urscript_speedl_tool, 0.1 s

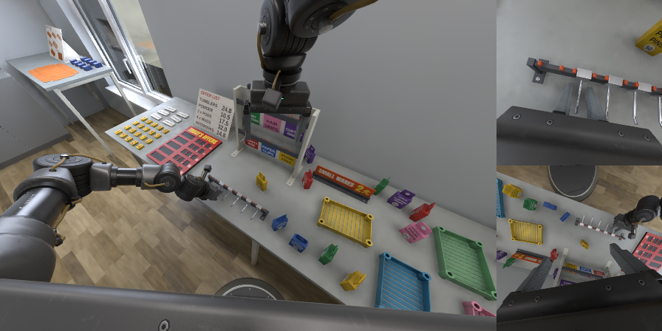R 61 260 325, 0 100 0, -100 0 6, 110. L -142 664 422, 32 82 47, 82 1 -57, 25. Base. Camera 693, 0 76 65, 100 0 0

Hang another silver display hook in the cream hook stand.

speedl(in_tool([0.000, 0.000, 0.000, 0.00, 0.00, 0.00]), a=5) # right
rq_move(0) # right
speedl(in_tool([0.000, 0.001, 0.004, 0.00, 0.00, 0.00]), a=5) # left
rq_move(255) # left
set_base([0.000, 0.000, 0.00])
